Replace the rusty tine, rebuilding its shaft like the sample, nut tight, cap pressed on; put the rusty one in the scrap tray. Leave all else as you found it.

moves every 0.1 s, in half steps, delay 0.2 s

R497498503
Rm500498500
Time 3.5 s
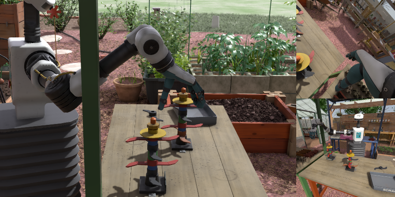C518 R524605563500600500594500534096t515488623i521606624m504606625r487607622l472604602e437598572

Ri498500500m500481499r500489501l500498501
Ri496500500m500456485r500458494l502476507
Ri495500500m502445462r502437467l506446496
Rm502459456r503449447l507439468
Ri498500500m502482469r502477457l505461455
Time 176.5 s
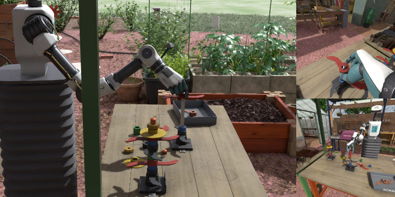C518 R537637690541587527555500417018t515525625i515571625m506545563r490543556l478542551e435639703

R497584503
R497594500
R497588500
R496570501
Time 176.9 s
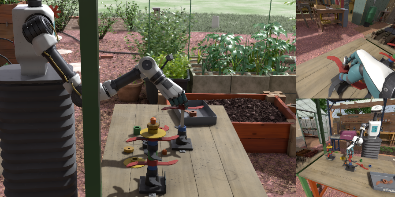C518 R537651690541587527556500417018t515525625i515571625m506545563r490543556l478542551e430643703

R497548503
R497530503
R499518501
hold
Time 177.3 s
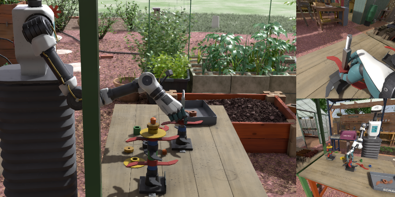C518 R537667690541587528556500417018t515525625i515571625m506545563r490543556l478542551e425646703

R499500501
hold
R496496501
hold
hold
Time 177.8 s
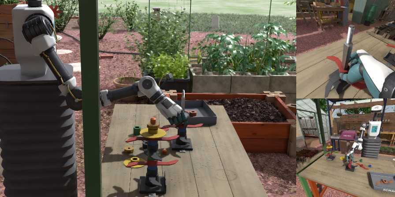C518 R537670690541587527555500417018t515525625i515571625m506545563r490543556l478542551e425647703

R499498501500502500500t501511498i502489498
R497498503500504500500t499500500i500500501
R497498503500504500500t500498500i500502500
Rt500496500i500504500
Rt500490500i500508499m500499503r500499502l500499501
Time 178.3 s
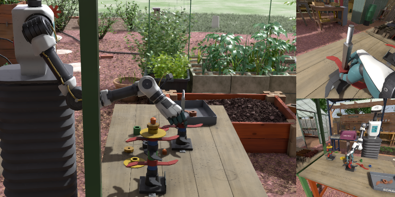C518 R537669690542587527554500416020t515524625i515572626m506545563r490543556l478542551e425647704

Rt500492500m500499507r500496504l500500503
Rt500495500i500503500m500498507r500499505l500499503
Ri500499500m500500506r500499503l501498506
R486482494m500500505r499501505
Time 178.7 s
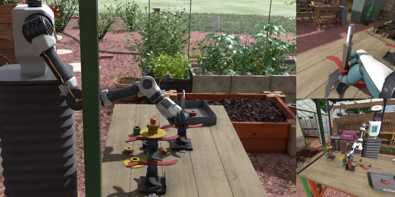C518 R537670690542587527554500416032t515515625i515580625m506544568r490541559l478541553e425647704

R470468487t500502500i500498500r500499506l501499505
R455462485499490499500r500500502l500500502
R444468494500476500500m500500501r500500502l500500501
R438478505500466500500r500500501
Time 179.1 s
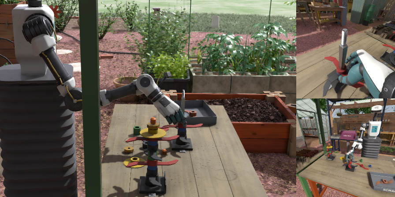C518 R534666688542587527554500416030t515515625i515578625m506543574r490540565l479539559e423647702

R440486513500462500500
R445494521500460500500
R449500525500460500500
R450506532500460500500
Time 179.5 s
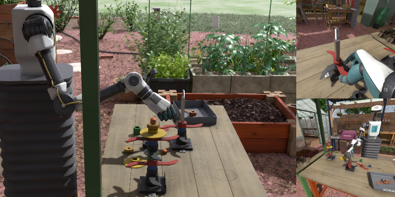C518 R522663689535587535571500430029t515516625i515577625m506543574r490540566l478539559e413650692

R451510536500460500500
R453512538501460501500
R456514538501462501500
R456516538500462500500
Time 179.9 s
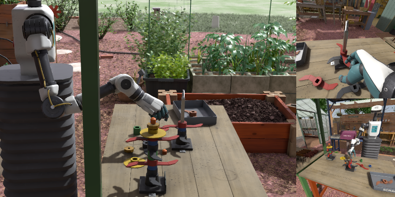C518 R513665696525587543587499451029t515516625i515577625m506543574r490540566l478539559e404650683

R454516539500460500500
R454516539500460500500
R456516540501460501500
R456516540501460501500
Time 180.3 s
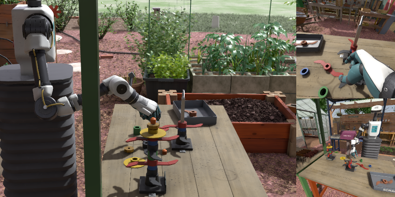C518 R503668703512587548597500476029t515516625i515577625m506543574r490540566l478539559e397650678

R456514540500460500500
R456516540500460500500
R456516540500462500500
R460514536500466500500
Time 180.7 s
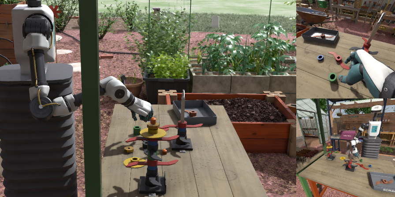C518 R494672711499587549600500503029t515516625i515577625m506543574r490540566l478539559e393649674

R469514531500472500500
R483516522501482501500
R494520514501490501500
R500516508
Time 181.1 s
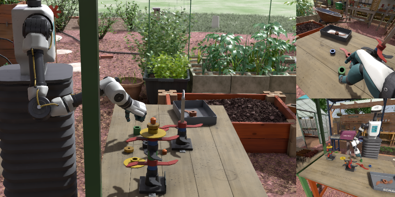C518 R487676717488587548597500524029t515516625i515577625m506543574r490540566l478539559e391649675

hold
hold
hold
hold
